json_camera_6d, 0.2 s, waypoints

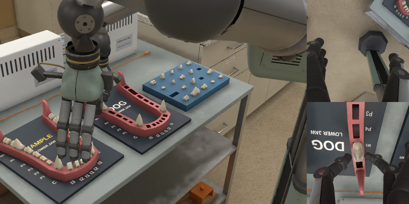R -191 -6 1482, -3 85 52, -52 43 -74, 25, tips 0 -22 145, 23 92 137, 0 21 147, -23 92 137. L -132 53 795, -5 84 54, 18 -52 83, 126, tips 0 76 145, 23 -74 147, 0 -74 147, -23 -74 147. Base. Camera 882, 5 -84 -54
{"right": {"position": [-0.191, -0.006, 1.482], "rotation": [0.851, 0.297, -0.434, -0.525, 0.428, -0.736], "gripper": 0.025, "thumb": [0.000, -0.022, 0.145], "index": [0.023, 0.092, 0.137], "middle": [0.000, 0.021, 0.147], "ring": [-0.023, 0.092, 0.137]}, "left": {"position": [-0.132, 0.053, 0.795], "rotation": [-0.982, -0.137, 0.126, 0.180, -0.523, 0.833], "gripper": 0.126, "thumb": [0.000, 0.076, 0.145], "index": [0.023, -0.074, 0.147], "middle": [0.000, -0.074, 0.147], "ring": [-0.023, -0.074, 0.147]}, "base": [0.000, 0.000, 0.000]}

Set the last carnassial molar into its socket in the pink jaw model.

{"right": {"position": [-0.184, -0.024, 1.473], "rotation": [0.835, 0.309, -0.456, -0.550, 0.419, -0.723], "gripper": 0.026, "thumb": [0.000, -0.023, 0.145], "index": [0.023, 0.100, 0.131], "middle": [0.000, 0.021, 0.147], "ring": [-0.023, 0.101, 0.131]}, "left": {"position": [-0.132, 0.053, 0.795], "rotation": [-0.982, -0.138, 0.126, 0.180, -0.522, 0.833], "gripper": 0.126, "thumb": [0.000, 0.076, 0.145], "index": [0.023, -0.074, 0.147], "middle": [0.000, -0.074, 0.147], "ring": [-0.023, -0.074, 0.147]}, "base": [0.000, 0.000, 0.000]}
